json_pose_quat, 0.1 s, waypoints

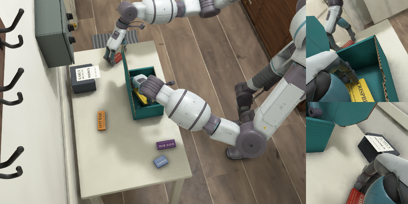R 817 -157 21, 1 1 -100, 69 72 1, 58, tips 21 16 153, 30 95 155, 6 94 155. L 694 102 41, 1 -2 -100, -47 88 -2, 98, tips 21 2 154, 30 -110 155, 6 -122 155. Base. Camera 713 953 1331, -4 -53 -85, -100 6 1
{"right": {"position": [0.817, -0.157, 0.021], "rotation": [0.002, 0.371, 0.928, 0.004], "gripper": 0.058, "thumb": [0.021, 0.016, 0.153], "index": [0.030, 0.095, 0.155], "middle": [0.006, 0.094, 0.155]}, "left": {"position": [0.694, 0.102, 0.041], "rotation": [0.002, -0.245, 0.970, -0.011], "gripper": 0.098, "thumb": [0.021, 0.002, 0.154], "index": [0.030, -0.110, 0.155], "middle": [0.006, -0.122, 0.155]}, "base": [0.000, 0.000, 0.000]}

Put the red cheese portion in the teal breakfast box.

{"right": {"position": [0.817, -0.157, 0.029], "rotation": [0.002, 0.371, 0.928, 0.005], "gripper": 0.043, "thumb": [0.021, 0.021, 0.153], "index": [0.030, 0.091, 0.155], "middle": [0.006, 0.092, 0.155]}, "left": {"position": [0.693, 0.101, 0.037], "rotation": [0.003, -0.244, 0.970, -0.007], "gripper": 0.099, "thumb": [0.020, 0.002, 0.154], "index": [0.031, -0.112, 0.155], "middle": [0.006, -0.123, 0.155]}}
